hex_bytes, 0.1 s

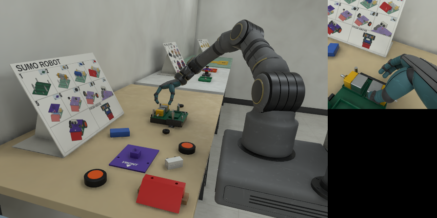R 14 301 997, -16 85 -51, -95 1 31, 43, tips 12 11 105, 18 66 105, 4 67 105. Base. Camera 378, 2 32 95, 100 -5 0

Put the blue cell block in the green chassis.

8BC8857F178677088C785800800800800800800800800800800800800
